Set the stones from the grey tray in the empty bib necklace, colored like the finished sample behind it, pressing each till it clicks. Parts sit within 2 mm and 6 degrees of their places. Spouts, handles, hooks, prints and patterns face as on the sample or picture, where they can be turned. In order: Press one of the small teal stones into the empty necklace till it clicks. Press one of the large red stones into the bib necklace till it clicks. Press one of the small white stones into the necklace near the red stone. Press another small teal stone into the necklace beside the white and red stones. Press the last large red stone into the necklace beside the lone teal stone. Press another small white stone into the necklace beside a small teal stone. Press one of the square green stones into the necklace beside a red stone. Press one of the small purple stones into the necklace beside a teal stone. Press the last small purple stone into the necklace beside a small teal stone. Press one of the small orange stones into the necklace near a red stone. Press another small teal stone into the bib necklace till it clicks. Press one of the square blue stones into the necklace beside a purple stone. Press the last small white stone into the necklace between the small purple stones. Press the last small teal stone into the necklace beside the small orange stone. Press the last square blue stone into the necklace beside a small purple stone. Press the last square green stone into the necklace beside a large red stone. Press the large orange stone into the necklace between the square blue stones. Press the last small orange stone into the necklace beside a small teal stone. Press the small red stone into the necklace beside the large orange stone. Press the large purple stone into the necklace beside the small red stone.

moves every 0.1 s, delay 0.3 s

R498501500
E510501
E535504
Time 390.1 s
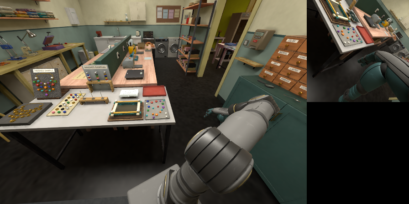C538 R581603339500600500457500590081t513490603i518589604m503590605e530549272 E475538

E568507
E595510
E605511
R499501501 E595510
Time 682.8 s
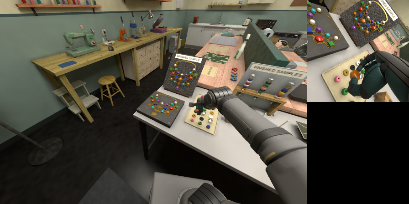C542 R562601344501600500524500597009t514523591i515553593m506537553e557550237 E508542

B502516514
B501508508
hold
hold
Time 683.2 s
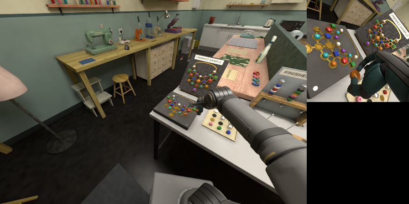C542 R562601345501600500524500597009t514523591i515553593m506537553e559550237 E508542

hold
hold
R495505506500499500500
R490510515500498500500
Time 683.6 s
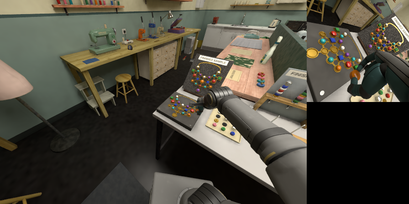C542 R562601345500600500524500597009t514523591i515553593m506537553e559550237 E508542

R483516527500497500500
R478519533500497501500
R475521537500497501500
R475521537501497500500
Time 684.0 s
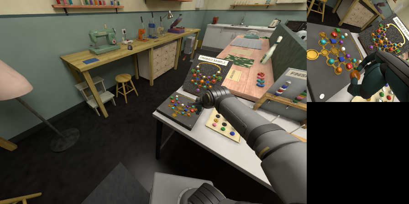C542 R560603349500600500522500597009t514523591i515553593m506537553e556549243 E508542

R479520531501497500500
R484519524501497500500
R490515514501497500500
R494510507
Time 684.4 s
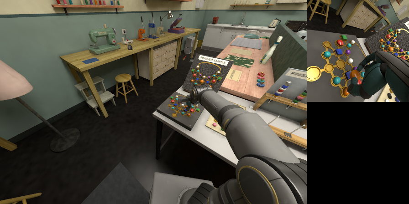C542 R551611363500600499518501598009t514523591i515553593m506537553e546548259 E508542

R498505501
R499502498500499500500
hold
hold
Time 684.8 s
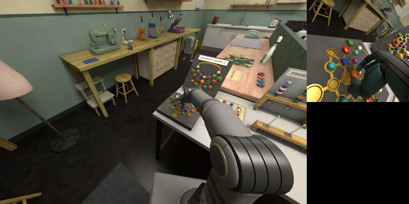C542 R548616369500600500515500599009t514523591i515553593m506537553e542549264 E508542

hold
hold
hold
R500499497
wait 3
R498506497t502513494i502485492m500500501
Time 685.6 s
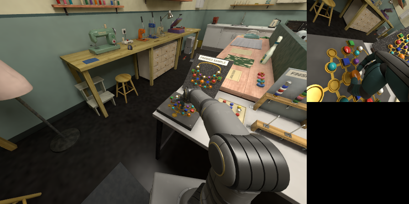C542 R548616369500600500514500599009t514523591i515553593m506537553e542549264 E508542

R498511496t503520489i504479486
R498512496
R499510497t502522487i505478485
R499508497m500500499
R499508497t502523486
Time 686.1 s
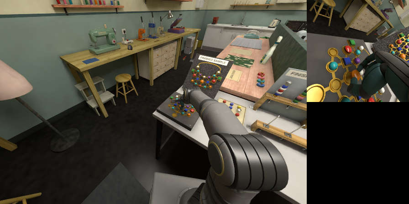C542 R547619369500600500514500599010t515523591i515553592m506537553e542549265 E508542

R499511497
R499515497
R499515497
Rt502522488
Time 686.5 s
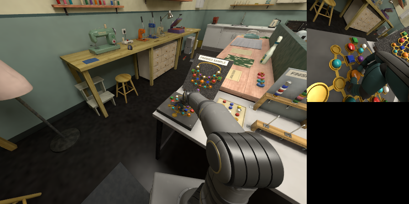C542 R547621370500600500515500599009t515523591i515553592m506537553e541549266 E508542

hold
hold
R499507498t500512495i502487494
R499502497t500500501i500499500
R499500497t500499500i500501500
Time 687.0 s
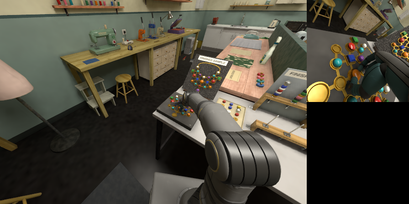C542 R547622370500600501515499599010t515524590i515554592m506537553e541550267 E508542

R499498497t500498500i500502500
R499494497t500497500i500502500
R500489495t500496501i500503500
R503483489t499496500i499505500m500499504
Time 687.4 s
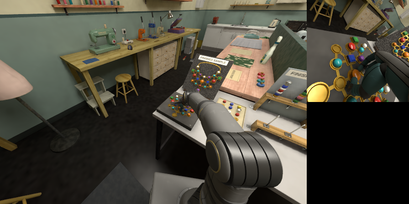C542 R547621369500600500515500599011t515523590i514555592m506537553e541549265 E508542

R505477480500501500500t499501500i499501500m500499506
R510473468500502500500m500499507
R514472458i500499499m500500505
R516473453m500500504
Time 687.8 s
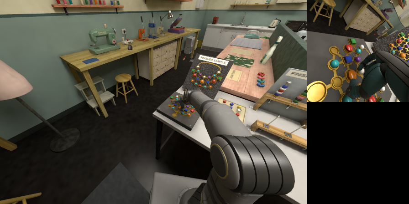C542 R548614365500600500515500599015t514520590i514559592m506536557e544548261 E508542

R516476454500501500500
R514481461
R511485469499502500500
R506492481
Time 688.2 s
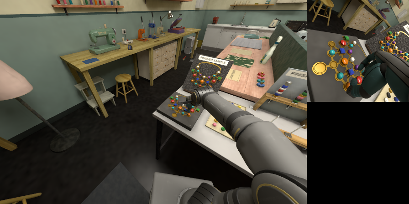C542 R554605351500600501516499599013t514521590i514558591m506536562e556549244 E508542

R501497491
hold
hold
R500501498
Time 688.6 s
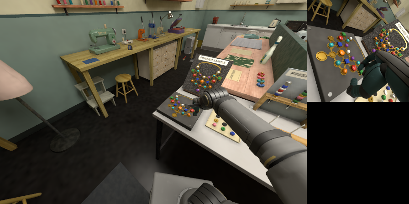C542 R557601343500600500518500598013t514521590i514558591m506536562e560551236 E508542

hold
hold
R500502498
hold
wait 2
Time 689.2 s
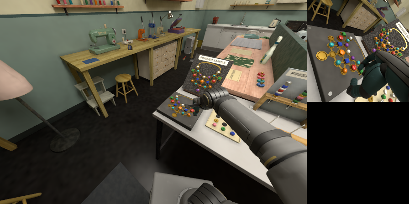C542 R557601343500600500518500598013t514521590i514558591m506536562e560551236 E508542

hold
B500496497
B499490490
B497482483
B496474476
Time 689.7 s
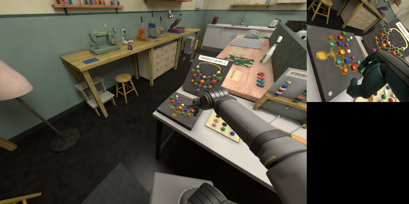C542 R557601343501600500518500598013t514521590i514558591m506536562e560551236 E508542

B495467470
B494460464
B492454458
B491449453
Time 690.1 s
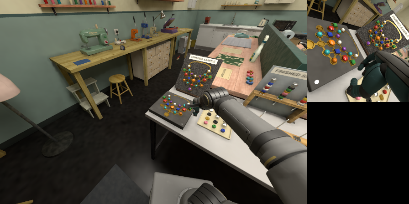C542 R557601343501600500518500598013t514521590i514558591m506536562e560551236 E508542

B490444448
B490440444
B489436440
B488433438
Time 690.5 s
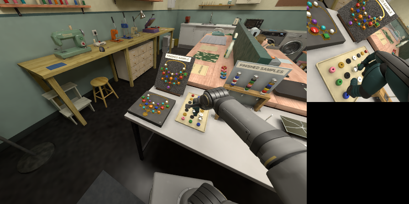C542 R557601343501600500518500598013t514521590i514558591m506536562e560551236 E508542

B487430436
B487429434
B486429434
B486430434
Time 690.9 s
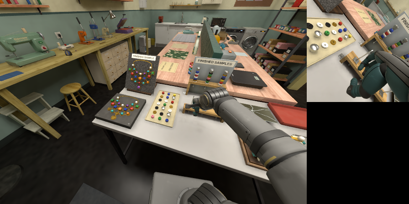C542 R557601343500600500518500598013t514521590i514558591m506536562e556551237 E508542

B487431435
B488432437
B489435440
B489439443
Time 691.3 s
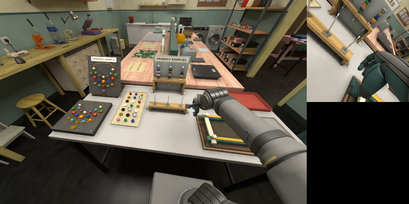C542 R557601343500600500518500598013t514521590i514558591m506536562e560551236 E508542

B490443447
B491448452
B492453457
B493459462
